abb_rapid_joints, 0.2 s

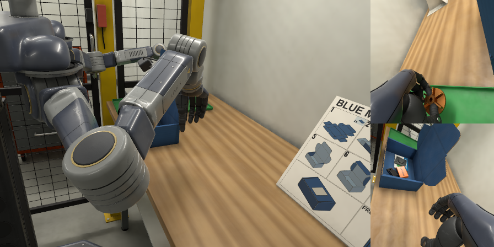R joints 73 88 -65 113 108 -78 -13, 396 -203 1024, 0 1 -100, 57 82 0, 46, tips 14 17 124, 21 78 125, 4 77 125, -13 77 122, -27 80 109. L joints 56 77 -73 65 99 -75 -51, 574 309 905, 0 0 -100, -57 82 0, 7, tips 18 -31 107, 18 -62 108, 6 -44 67, -10 -40 59, -21 -40 53. Torso joints 511. Base. Camera 113 -823 1321, 38 83 -40, 92 -39 6
T_ROB_R: MoveAbsJ [73.4,88.1,-64.5,113.3,107.5,-77.8,-13.1], vmax, fine, tool0;
T_ROB_R: g_MoveTo 45.7;
T_ROB_R: Set_thumb [14.5,16.6,124.3];
T_ROB_R: Set_index [21.3,77.5,125.2];
T_ROB_R: Set_middle [4.0,77.1,125.5];
T_ROB_R: Set_ring [-12.8,77.0,122.0];
T_ROB_R: Set_little [-27.3,79.8,109.1];
T_ROB_L: MoveAbsJ [55.8,77.0,-73.2,65.4,99.3,-74.7,-51.0], vmax, fine, tool0;
T_ROB_L: g_MoveTo 6.9;
T_ROB_L: Set_thumb [17.6,-30.7,106.7];
T_ROB_L: Set_index [18.1,-61.6,108.1];
T_ROB_L: Set_middle [6.4,-43.6,66.7];
T_ROB_L: Set_ring [-9.7,-40.1,59.1];
T_ROB_L: Set_little [-21.3,-40.0,53.3];
Set_torso [510.5];
Set_base [0.0,0.0,0.0];

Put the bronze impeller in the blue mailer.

T_ROB_R: Set_thumb [14.6,16.7,124.3];
T_ROB_R: Set_index [21.2,77.1,125.3];
T_ROB_R: Set_middle [3.5,77.5,125.4];
T_ROB_R: Set_little [-27.3,79.7,109.1];
T_ROB_L: MoveAbsJ [55.9,77.1,-73.2,65.5,99.4,-74.8,-50.9], vmax, fine, tool0;
T_ROB_L: g_MoveTo 0.0;
T_ROB_L: Set_thumb [18.4,-38.6,102.7];
T_ROB_L: Set_index [19.9,-52.6,104.0];
T_ROB_L: Set_middle [6.4,-43.6,63.7];
T_ROB_L: Set_ring [-9.7,-41.1,56.9];
T_ROB_L: Set_little [-21.2,-40.8,52.1];
Set_base [-0.2,0.0,0.0];
